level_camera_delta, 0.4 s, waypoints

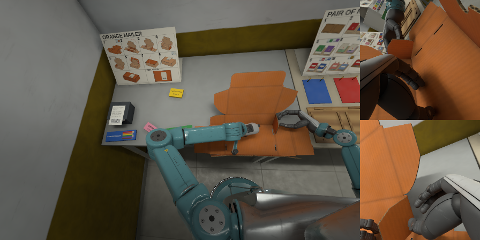R 371 782 288, -92 38 1, 6 11 99, 23, tips 15 33 122, 21 71 125, 4 70 124. L 209 811 257, -2 97 26, -98 4 -21, 42, tips 12 -19 123, 20 -74 125, 4 -79 125. Base. Camera 1648, -14 91 38, 99 15 0

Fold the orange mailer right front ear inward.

R562498450504500495513t500489502i500502501m500502501 L497513499499500501506t503504501i501495501m500500500 B500500500
